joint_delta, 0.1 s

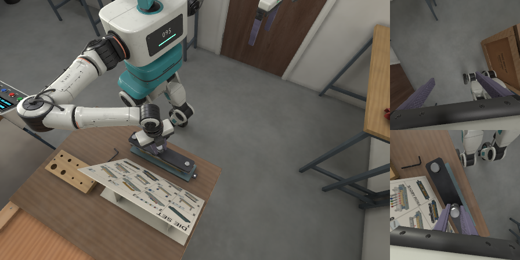R joints 115 69 -118 120 -85 82 -112, 382 -316 135, 0 0 -100, 34 94 0, 29. L joints -21 131 37 99 -51 93 -150, 407 330 346, 0 0 -100, 0 -100 0, 128. Torso joints 329. Base. Camera 686 -488 910, -28 38 -88, 76 64 4

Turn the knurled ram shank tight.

R492501510500498504758471 B500500500
